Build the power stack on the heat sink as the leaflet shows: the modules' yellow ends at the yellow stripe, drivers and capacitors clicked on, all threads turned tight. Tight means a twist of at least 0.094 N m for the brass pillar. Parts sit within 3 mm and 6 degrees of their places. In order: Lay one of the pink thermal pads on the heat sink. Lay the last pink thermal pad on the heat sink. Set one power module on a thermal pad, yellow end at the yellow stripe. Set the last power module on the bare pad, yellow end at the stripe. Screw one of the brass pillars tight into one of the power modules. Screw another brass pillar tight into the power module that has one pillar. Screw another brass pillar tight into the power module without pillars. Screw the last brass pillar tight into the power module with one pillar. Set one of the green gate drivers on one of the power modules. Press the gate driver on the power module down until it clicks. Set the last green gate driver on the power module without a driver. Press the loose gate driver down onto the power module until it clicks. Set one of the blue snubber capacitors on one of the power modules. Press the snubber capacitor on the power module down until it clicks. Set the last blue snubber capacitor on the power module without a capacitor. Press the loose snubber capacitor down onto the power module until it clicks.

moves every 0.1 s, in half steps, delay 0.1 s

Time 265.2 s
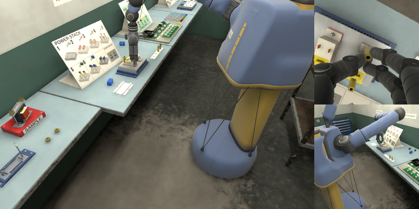C539 R464666570501600500495500400000t500488676i515514678m485504675e504560668

R504502503500592500500e506484501
R504502503502592500500
R504502503502592500500
R506502501500596502500e496522510
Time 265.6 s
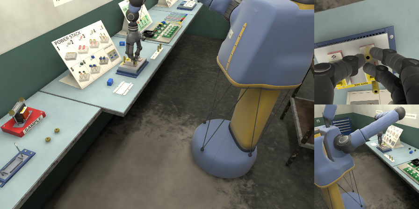C539 R464667571501600500435500424000t500488676i515514678m485504675e505559669

R506502501500596502500
R506500501500582500500e504494501
R504502499500564500500e509468491
R502500498502538500500
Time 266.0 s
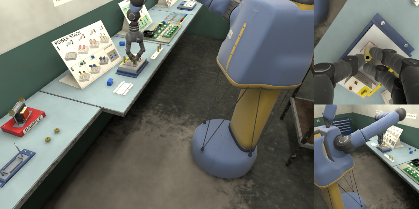C539 R465666572500600499403500475000t500487676i515513678m485504675e505561671

Re503490496
R500502500500504500500
hold
Rt500507497i500492497
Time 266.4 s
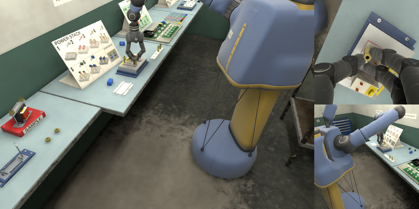C539 R465666572500600500401500487000t500487676i515513678m485504675e506556669

R500500498500498500500t500502499i500497499e501494496
R500498498500496500500t500499500i500501500m500501500e505482495
R500494498502492500500t500498500i500502500m500502500e505480493
R502492498502488500500t500497500i500503500m500504500e507478493
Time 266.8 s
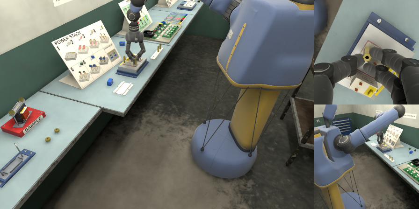C539 R465666572500600499401500485001t500486677i515514678m485504675e507554669

R500494498500478500500t500497500i500504500m500505501e507480495
R500496498500464500500t500495500i500505500m500509502
R498496498500440502500t500497500i500503500m500509502
R496498497500416502500t500498500i500501500m500508502e505484493
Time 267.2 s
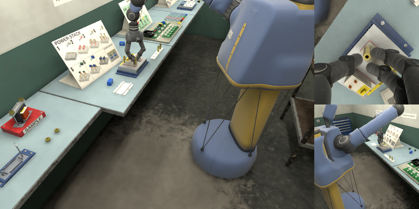C539 R465666572500600500405500469010t500481677i515518678m485510676e508549667

R496496497500402500500m500505501
R497496493500398500500m500503501e504478485
R499496492500400500500
R499498494500404500500e499496492
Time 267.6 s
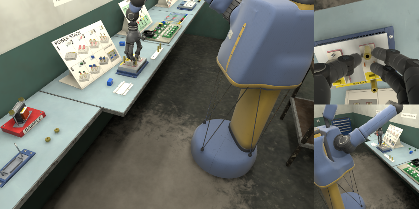C539 R464666571500600500452500413017t500480677i515519678m485518678e509545665

R499498494500406500500m500501500
R501498494500404500500e504488488
R501496492500402500500
R504496490500400500500e507476481
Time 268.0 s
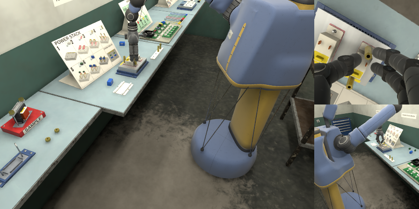C539 R463666570500600500519500402017t500480677i515519678m485519678e510542662

R506496491500398500500e507474481
R505498493498394500500e509472481
R507498495498394500500e511474481
R507498495500394500500
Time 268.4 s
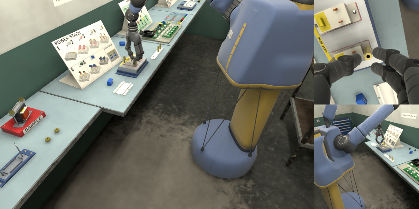C539 R464666569500600500574500433017t500479677i515519678m485519678e512536658

R509496495500394502500e511474480
R507498491498394500500e511474480
R509498495500394500500e513472482
R508498499500394500500e513474482
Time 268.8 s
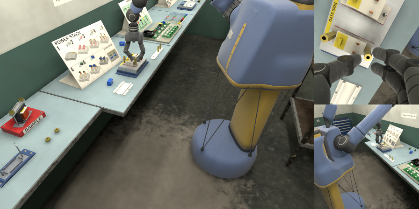C539 R465666568500600500599500513017t500480677i515519678m485519678e515529653

R508496501498396500500e515474484
R508496501498396500500e515474482
R508498503498394500500e515474480
R508496503500394500500e516474478
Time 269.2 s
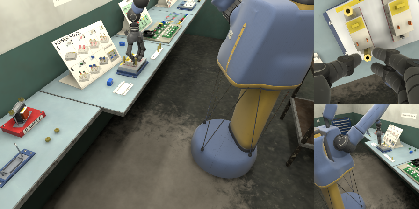C539 R466666568500600500563500578017t500479677i515519678m485519678e519523649

R506498503500394502500e516474478
R504496503498394502500
R503498507498396500500
R503498507500396500500e517474470
